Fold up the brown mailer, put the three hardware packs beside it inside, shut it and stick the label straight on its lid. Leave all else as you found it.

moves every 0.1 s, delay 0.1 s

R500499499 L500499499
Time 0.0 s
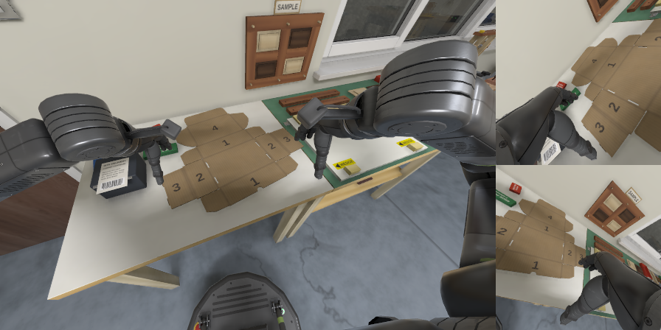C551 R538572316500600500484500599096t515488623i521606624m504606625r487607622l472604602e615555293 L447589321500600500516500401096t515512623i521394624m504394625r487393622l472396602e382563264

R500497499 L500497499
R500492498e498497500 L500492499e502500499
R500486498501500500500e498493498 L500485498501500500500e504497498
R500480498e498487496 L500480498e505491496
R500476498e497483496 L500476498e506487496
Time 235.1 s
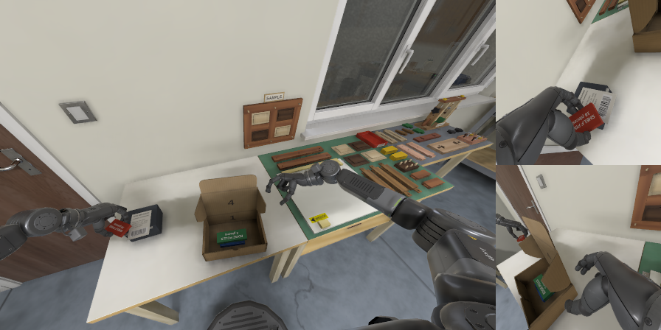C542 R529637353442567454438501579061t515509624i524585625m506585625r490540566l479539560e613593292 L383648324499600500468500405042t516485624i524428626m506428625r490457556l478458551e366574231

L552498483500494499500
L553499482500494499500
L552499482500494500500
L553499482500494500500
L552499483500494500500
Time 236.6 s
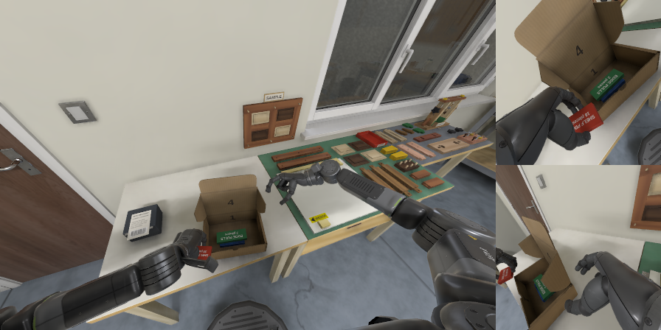C542 R529637353442567454438501579061t515509624i524585625m506585625r490540566l479539560e612593292 L463651304500600500498500400042t515485624i524428626m506428625r490457556l478458551e387609247

L548499521500495501500e554523536
L539501530500495501500e547515532
L529502538501495500500e538506528
L517508541500493499500e528503522
L508516538500492499500e522502515
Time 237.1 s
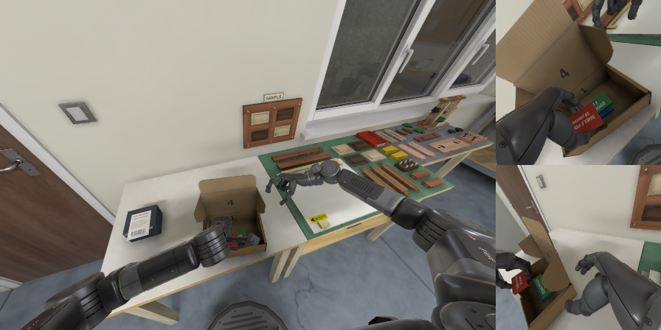C542 R529637353442566453438501579061t515509624i524585625m506585625r490540566l479539560e612593291 L483652319500600500508500400042t515485624i524428626m506428625r490457556l478458551e411620265

L502527524500494500500e513505503
L500534511501496500500e507507494
L499531501e503507491
L499520499e501504493
L499509499e500502497
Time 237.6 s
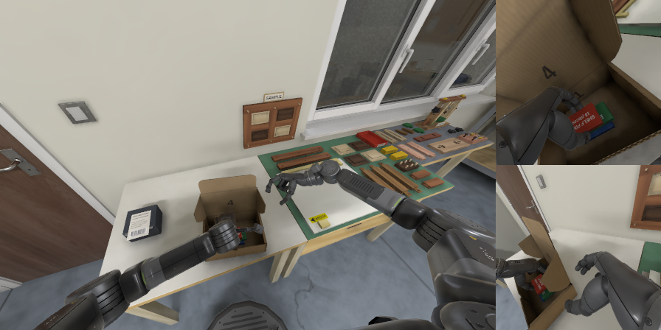C542 R529637353442567453438501579061t515509624i524585625m506585625r490540566l479539560e612593291 L485666328500600499516499401042t515485624i524428626m506428625r490457556l478458551e418622267

hold
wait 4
L498500499
L497501499
hold
hold
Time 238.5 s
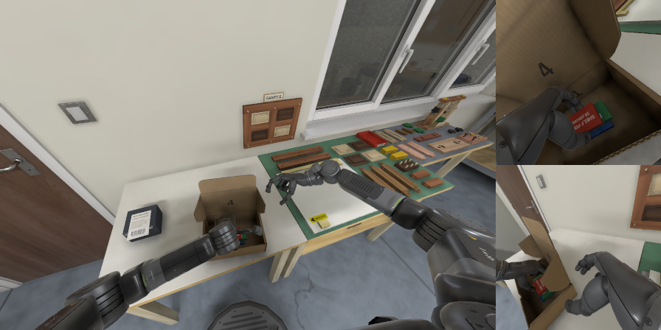C542 R529637353442566453438501579061t515509624i524585625m506585625r490540566l479539560e612593291 L484667328500600500516500401042t515485624i524428626m506428625r490457556l478458551e418623266

hold
Rt500499500i500501500m500501500 Lt500492499i499504499m500504499
L499500499t501500500i500501500m500501500
Lt500501500i500499500m500499500
Lt500501500i500498500m500498500
Lt500501500i500497500m500497500
Lt500502500i500497500m500497500
L499499499t500508500i500489500m500490500r500502504l500501503
Li500488500m500489500r500501503
Lt500504500m500491500r500502507l501502506
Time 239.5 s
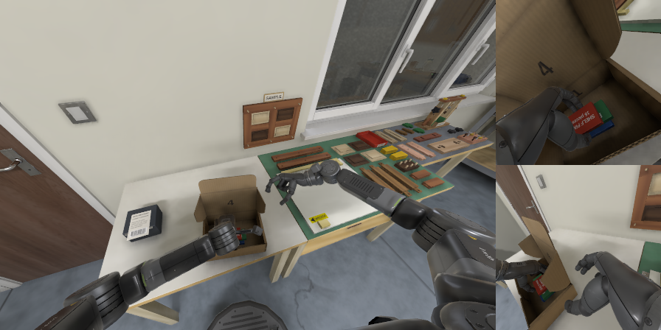C542 R529637353442566453438501579062t515508624i524585625m506586625r490540566l479539560e612593291 L484667328500600500516500401053t516490624i524423626m506423625r490457556l478458551e418623266

Lr500501504l501501503
Lt500499500r500500504l501502504
Lr500500502l501501503
L500495499r500500502
L499487499r500500502l500500502
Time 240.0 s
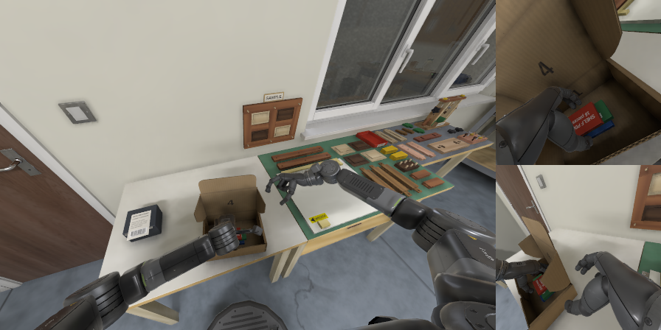C542 R529637353442566453438501579062t515508624i524585625m506586625r490540566l479539560e612593291 L484667328500600500516500401066t515494624i524413626m506414625r490459563l479461558e418623266

L499478497500502500500r500500502
L499472495501507500500m500499500r500501501
L498472488501511500500r500501501
L496478478500515500500
L491485467499516500500e472491490
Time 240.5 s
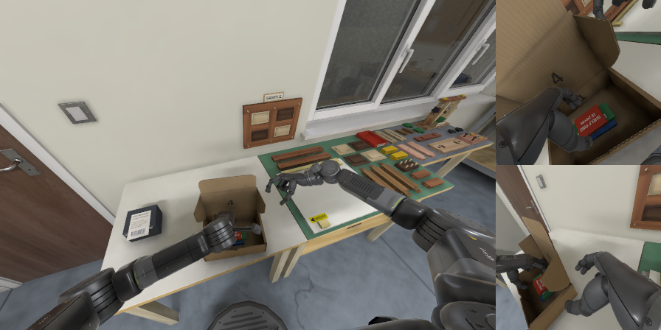C542 R529637353442566453438501579062t515508624i524585625m506586625r490540566l479539560e612593291 L484657326500600501508501400066t515494624i524413626m506413625r490459566l478461560e414620267

L484491459500515500500e464490481
L473495459500514499500e457486473
L462499465500514500500e448477467
L452500476499514500500
L447499485499515500500
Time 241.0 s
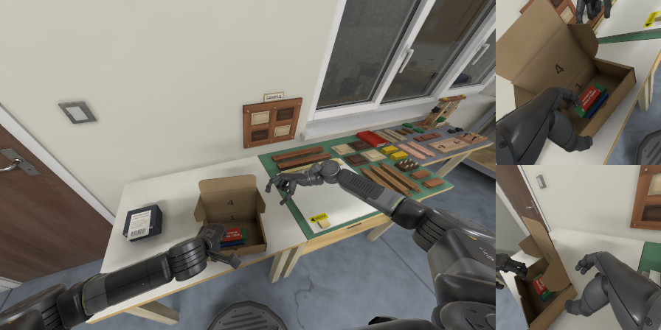C542 R529637353442566453438501579062t515508624i524585625m506586625r490540566l479539560e612593291 L474653308500600501481500402066t515494624i524413626m506413625r490460566l478461560e395613256

L445498494499516500500
L445497502500516500500
L448495509500515499500
L456493515500513499500
L465486524501510498500
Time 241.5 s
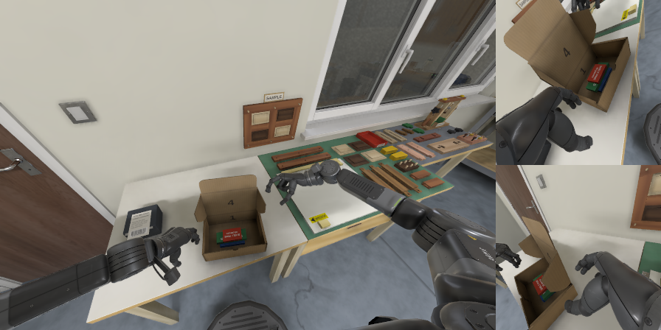C542 R529637353442567454438501579062t515508624i524585625m506586625r490540566l479539560e612593292 L447652305500600500455499411066t515494624i524413626m506413625r490460566l478461560e372589240

L473478533501507496500
L480471540501505494500
L484468543501504492500
L487470540502504490500
L490474533502504488500
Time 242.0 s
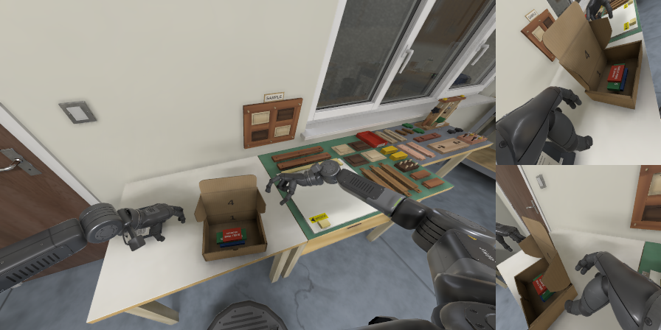C542 R529637353442567453438501579062t515508624i524585625m506586625r490540566l479539560e612593291 L433641322508600501445505417066t515494624i524413626m506413625r490460566l478461560e369579242

L494480524503505486500
L497487514504505484500
L500493508505505483500
L502496505506505482500
L503496504506504482500e505517497
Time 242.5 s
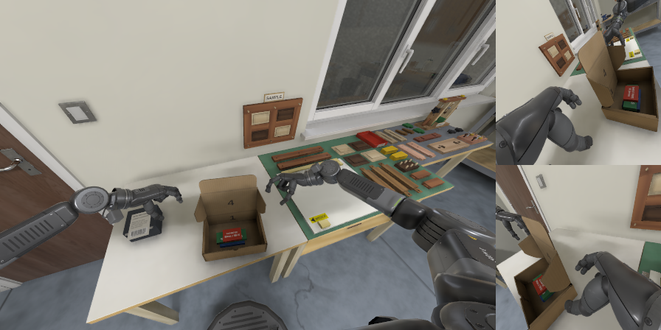C542 R529637353442567453438501579062t515508624i524585625m506586625r490540566l479539560e612593291 L431632334533594505442524423066t515494624i524413626m506413625r490460566l478461560e370581244

L504497503506504482500e506518498
L505497503506504482500
L507498503506504482500
L508498503505504482500
L510499504505504482500e519533503
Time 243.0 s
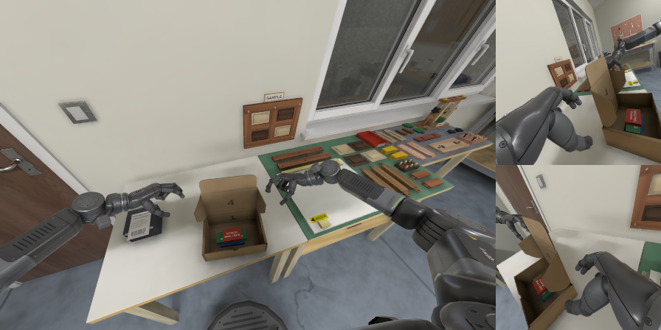C542 R529637353442567453438501579062t515508624i524585625m506586625r490540566l479539560e612593291 L434630337561579511448550431066t515494624i524413626m506413625r490460566l478461560e374591243

R495498505500497500500 L512499505505503484500e522534504
R486498516500493500500 L515500506504502488500e522530505
R477497519500492500500 L519500508503501493500e519522508
R472498512 L525500512501501497500
R477499504 L523498510
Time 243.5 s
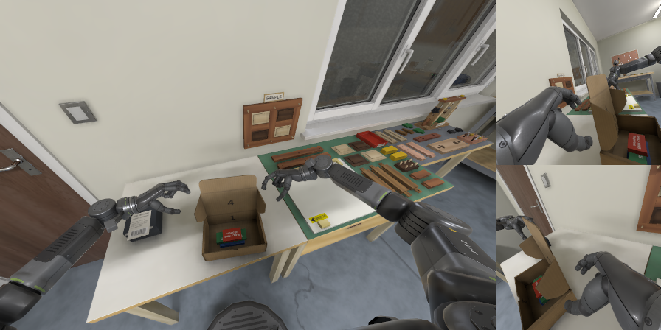C542 R524637358445566449433501574062t515508624i524585625m506586625r490540566l479539560e605594298 L442630341578561513459566437066t515494624i524413626m506413625r490460566l478461560e384606246

R488499500501500500500 L514498504500500500500
hold
hold
hold
R487499498 L511500505t500497500i500502500m500503501
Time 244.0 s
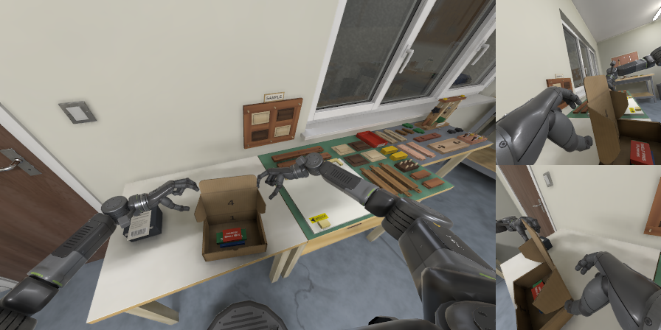C542 R518637359446567449432501573062t515508624i524585625m506586625r490540566l479539560e601595301 L448630343579560513460567438066t515494624i524413626m506413625r490460566l478461560e387608249

R475499496 L522501509t500491500i500508500m500508501
R472499494 L526501506t500488500i500511500m500512500
R479499494 L520501500t500488500i500511500m500512500
R485498493 L514501495t500490500i500512500m500513500
R490499492 L509502492t500491500i500511500m500507500
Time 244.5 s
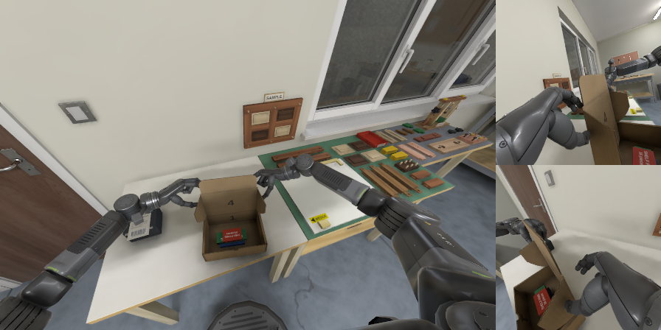C542 R509637357446567449432501573063t515508624i524585625m506586625r490540566l479539560e597596302 L456630346579560513460567437044t515483624i524423626m506424625r490460566l478461560e390610252

R495500491 L506503489t500490500i499506500m500506500
R499501491t502502500 L504503487t501498499i499502499m500502499
R501502490 L504504485t502497499i499501499m500503499r500500499l500500499e495500489
R501503489 L504505484t502494499i500504499m500505499r500500498l501500498
R501503489t503503500 L503506483i500505499m500505499
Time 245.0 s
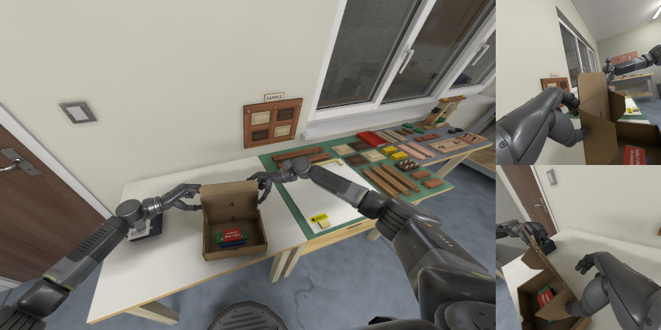C542 R506637353446567449432501573065t514506624i524585625m506586625r490540566l479539560e599597301 L459632341579560513459567438028t513476624i523433625m506433625r490460566l478461560e389611248

R501503489t503504500 L503507484t502496500i500504500r500500498
R501504489e506499496 L503508484l500499499
R501505489t503505500 L503509484t503500500i500504499
R501505490 L503511484t503500500i499506499m500502500
R502506490t502505501 L504512484r500499499l500500499
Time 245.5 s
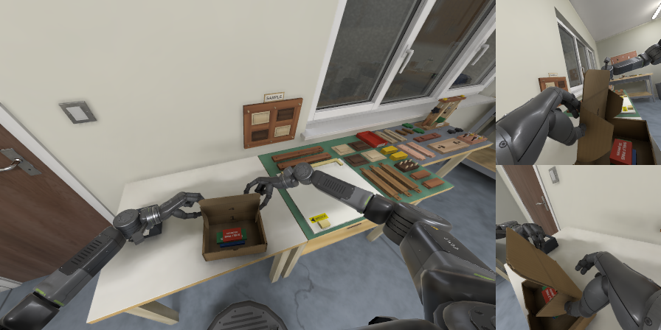C542 R507640348446567449432501573065t515506624i524585625m506586625r490540566l479539560e602597299 L459635334579560513460567438017t513469623i524435625m506438624r490460563l479460557e388612242

R502506490t502506501 L504514483i499506499m500502500
R502508489 L504517483t502502501m500502500
R502510489 L504520484r500500498l500500499
R501512489t502507500 L504521486t501501501l500499498
R501514490 L503523488t501502501m500501500r500500497e505507492
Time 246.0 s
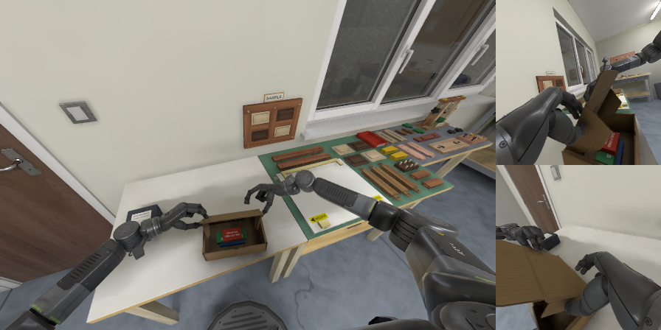C542 R508644343446567449432501573064t515506625i524585625m506586625r490540566l479539560e604599295 L461642327579560513460567438013t514467622i524437625m506441624r490459562l478460556e389615236

R500515491 L503522490t500504501m500500501r500499498l501499498e505506494
R500515492 L502516494t500505502i500503500
R500513494t505505500 Lt499505502i500501500m500499500r500500501l501501500
R500508497 Lt499505501l500501502
Lt500503501i500499500m500499500r500501502
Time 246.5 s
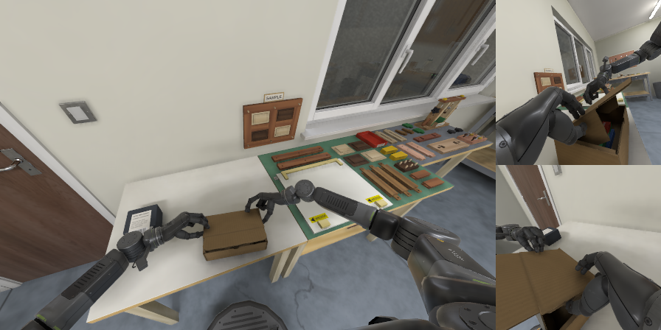C542 R509652338446567449432500573061t514509624i524585625m506586625r490540566l479539560e604602292 L461649323579560513460567438014t515469623i523440625m506441625r490458560l479459554e391617234

Rt504503501 Li500494501m500494501r500501505l500501504
Lt500502501l500501504
Lr500500504
Rt504503500 Li500499500
R500499500500500500500 L500499500
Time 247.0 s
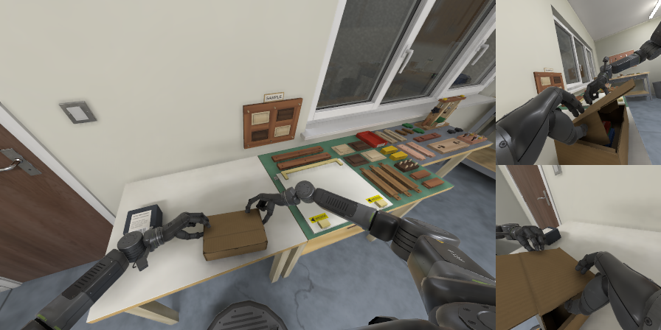C542 R509652338446567449432500573062t515509625i524585625m507586625r490540566l479539560e604603292 L461649323579560513460567438022t515471624i523435626m506435626r490460565l478461559e391617234

Rm499500501 Lt499502501
Rt503502500
hold
R499500499t502501500 Lt499503501
hold
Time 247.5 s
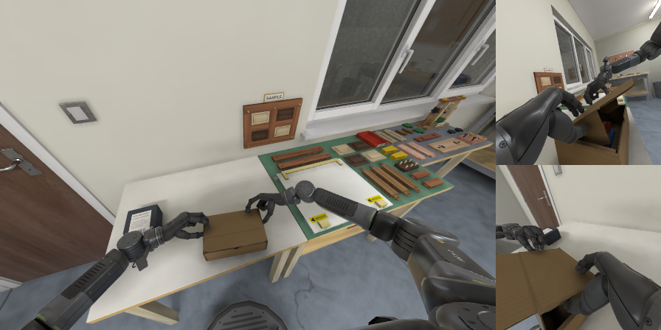C542 R509652339446567449431500573061t516509625i524585625m506586626r490540566l479539560e604603292 L461649323579560513459567438022t515471625i523435626m506434626r490460566l478461559e391617234

hold
hold
R498501498t501501500 Lt500502500
R498502497499500500500
hold
Lt500501500
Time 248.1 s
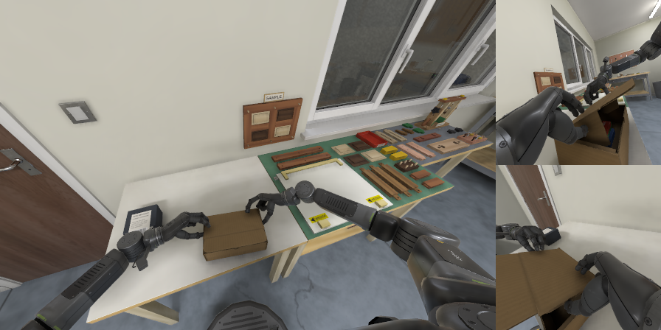C542 R509652338445567449432500573063t515508624i524585625m506586625r490540566l479539560e604603292 L461649323579560513459567438024t515473625i523435626m506434626r490460566l478461559e391617234

hold
Rm501500500 Lt500500499
hold
R497499499495502499500 Lt500499500
R496496501489505498500m499499500 Lt500499500
R495494502486507498500
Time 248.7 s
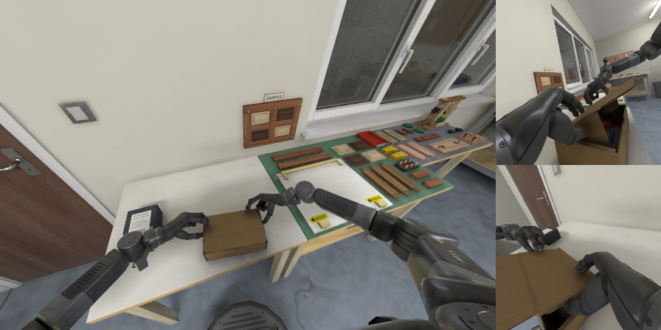C542 R508652338445566449432501574063t515507624i524585625m507587625r490540566l479539560e604603292 L461649323579560513459567438024t515473624i523435626m506434626r490460566l478461559e391617234

R495495502488507499500
R496498501492507499500t505502500
R497502500496506499500t506503500
R497507498498505499500t507504500 Lt500503501
R497513497500504500500
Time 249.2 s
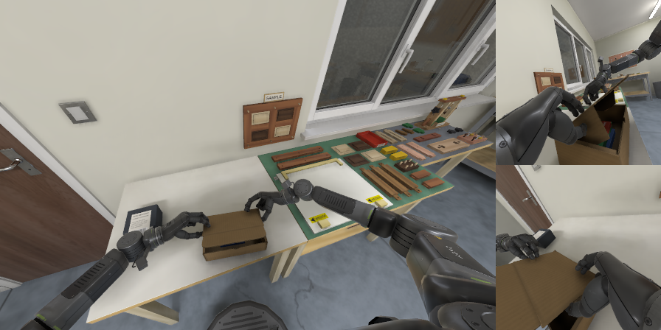C542 R507651339441559444440515579065t512506624i524585625m506586625r490540566l479539560e604601294 L461649323579560513460567438021t515470624i523434626m506434626r490460566l478461559e391617234

R497515496500503500500t508507501 Lt500503501
Rt508508501
R497510496t507510501m497502502
Rt507511501m496502502 Lt502499500
Rt508512501m495502502
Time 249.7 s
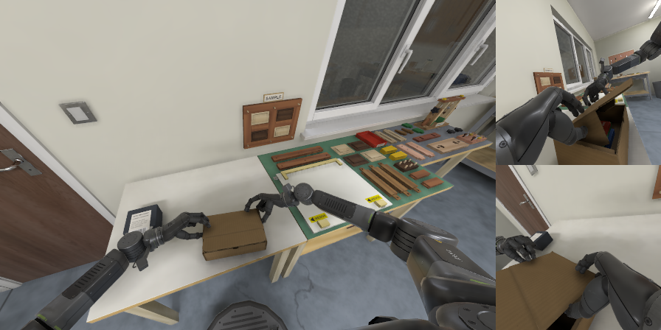C542 R507653340437558448444512582067t514503624i524585625m510585624r490540566l479539560e604603293 L461649323579560513459567438025t513474625i523435626m506434626r490460566l478461559e390617234

Rt508513501 L500499501t503501500i500498500m500498500
Rt508514501m494502503 L500497502500499500500t503507500i500492500m500492500
Rt508514501m493502503 L500493504500498500500t503514500i500487500m500487500
Rt508515501m493503503 L493490505t504520499i500483500m500483500
Rt508515500m492503502 L487488505500499500500t504524498i500482500m500482500
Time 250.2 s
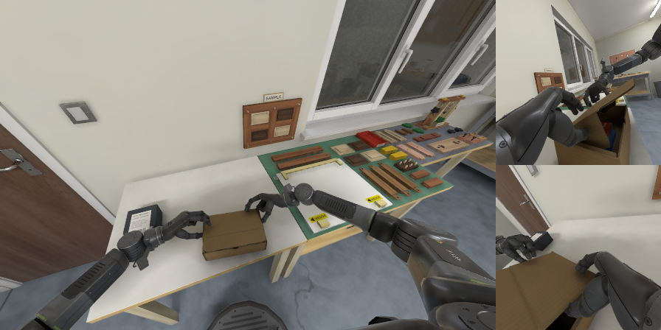C542 R507653340437558449444512582066t514504624i524585625m510585625r490540566l479539560e604603292 L461648324579560514460567437038t514481625i523427626m506427626r490460566l478461559e390617234

Rt508516500 L490485505500499504500t501521498i500483499m500483499
Rt505509500i500498500m493500501 L499483504500499508500t498509500i500489500
Rt502508500i500496500m496496500r500500499l500500499 L505483504501499513500t498500501
Rt501511500i500494500m497494499r500500497l501500497 L507484502501498517500t498496501m500498500
Ri500495500 L507485499502498518500
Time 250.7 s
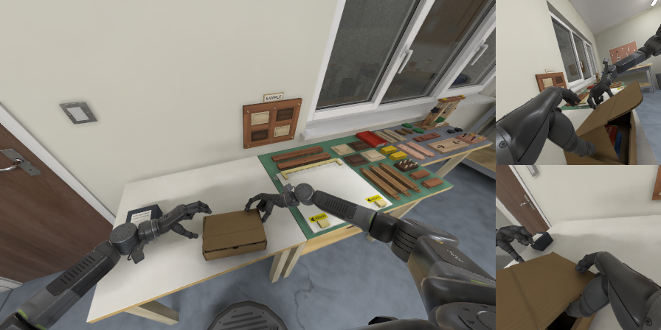C542 R507653340437558449444511582065t514504624i524584625m509586625r490540566l479539560e604603292 L460641326571568516454562437084t516504624i524405626m506405625r490460566l478461559e384610236

Rt502511501i500498501m497496501r500500497 L506487496502497518500e475454519
Rt502508501i500501500m497497501r500500497l500500497 L504490496502498515500e480456521
Rt503507501i500502500m497498501 L502492497502498511500
Rt503506501i500502500r500501498l500501498 L502494496501499509500
Ri500502500 L502492495501499509500
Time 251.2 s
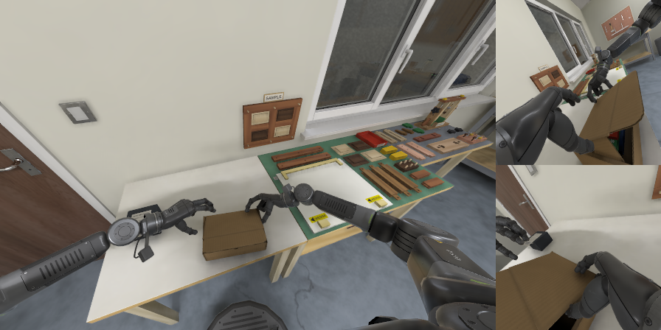C542 R507653340437558449444512582066t512502624i524581625m510585623r490540561l479539555e604603292 L462636325549585521441550437082t515501624i524405626m507404625r490460566l478461559e373589245

Rt503511501i500499500m496497502 L503489495502497510500
Rt504516501i500497500m496495502r500501498l500501499 L503486495503496511500
Rt504520500i500494500m496493501l500501498 L503481495504493509500
Rt504519500i500496500m496494501r500501497 L504475495504490505500
Rt504516501i500499500l500501498 L509472496504486499500
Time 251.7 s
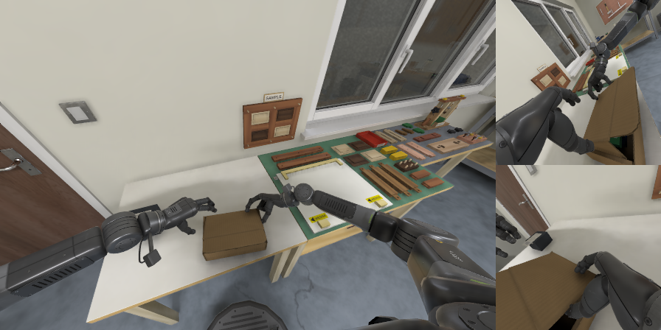C542 R507653340437558449444512582064t512502624i524579625m510585624r490541559l479541554e604603292 L463629322532591527436542435082t515501624i524405626m507404625r490460566l478461559e372588245

Rt504512501i500502500m496495501r499501498 L515472498505484495500
Rt503509501i500504500m496497501 L522478498505487493500
Rt503507501 L528486497506494492500
Rt503506500i500503500m496498501r500500502l501499502 L534494495507501491500
Rt503508501i500501500r500499503 L538500494508506491500
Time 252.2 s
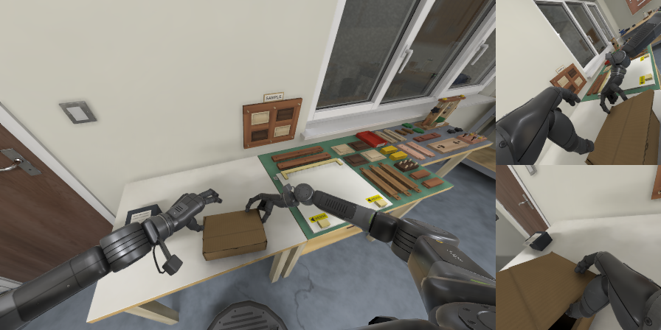C542 R507653340437558449444512582065t512502624i524580625m510585624r490542557l478542552e604603292 L473617320532586541454551427082t515501624i524405626m507404625r490460566l478461559e380602243

Rt504513501i500498500m496496501r500499502 L540505493509511491500
Rt504515501m496495501r500500499l500500499 L538508494510513491500
Rr500501498 L525507496507510494500
Rr500501498l500501498 L510503498
Rt504512501m496496501r500501498
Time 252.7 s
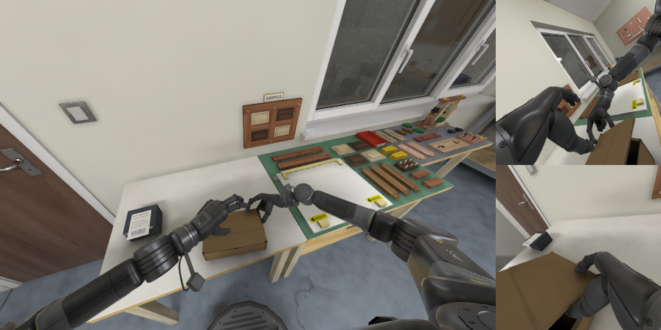C542 R507653340437558449444512582064t512503624i524579625m510585624r490542558l478541553e604603292 L492619318550574546452567444082t515501624i524405626m507404625r490460566l478461559e390615243

Rt504511501i500501500
Rt504510501
Rr500500501
Rt504511501
Rt504513500i500499500m496495501 L498500502
Rt504514500r500500499 L498500503
hold
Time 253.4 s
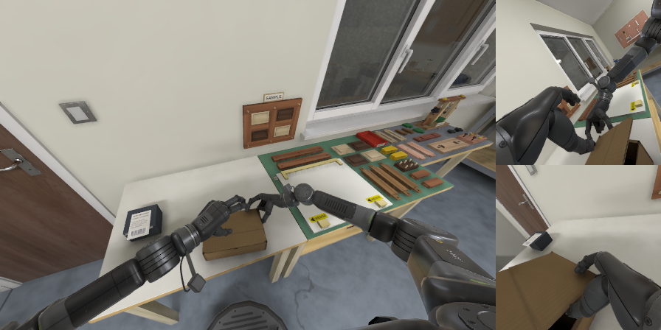C542 R507653340437558449444512582064t512503624i524579625m510585624r490543557l478542551e604603292 L493619318550573546452568444082t515501624i524405626m507404625r490460566l478461559e390615243

Rt504511501m496496501
Rt503509501i500502500m496497501
Rt503507501r500500501l501499501
Rt503506501i500503500m496498501r500499503l501499502 L499501499
Rm496499501r500499504l501499503 L501506493
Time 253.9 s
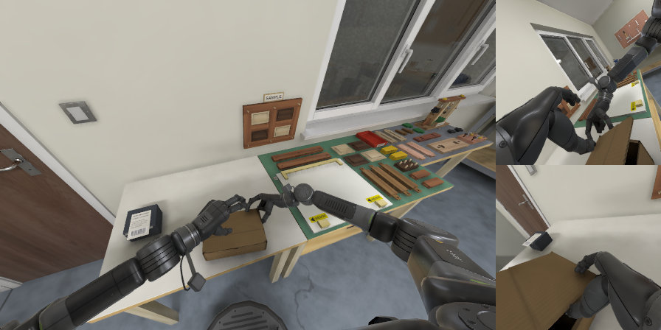C542 R507653340437558449444512582065t512502624i524581625m510585624r490542557l479541552e604603292 L493619318550573546452568444082t515501624i524405626m507404625r490460566l478461559e390615243

Rt504509501i500501500m496498501l500499503 L502511487
Rt504514501i500497500m496496501r500500501l500500501 L502515486
Rt504520500i500494500m496493501r500501498l500500499 L501517488
Rt504521500l500501498 L501519492
Rt504519500r500501497l500501498 L500519496
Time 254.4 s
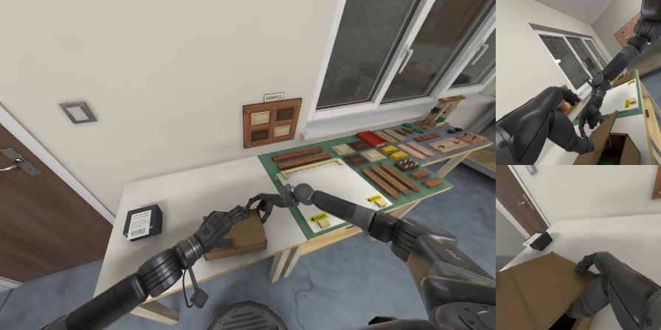C542 R507653340437558449444512582063t511503624i524578625m510585624r490542559l478540554e604603292 L494626312550573546452568444082t515501624i524405626m507404625r490460566l478461559e392618236

Rt504515500i500503500m496495501l500501498 L499520499
Rt505512500i500505500m496496501r499501498 L498521501
Rt506510500i500506500m496497501r499500499 L498521502t500503500
Rt507508501i500504500m496498502r500499501l501499501 L498521504
Rt508508501i500503500r500499503l501499502 L497519508t499506499
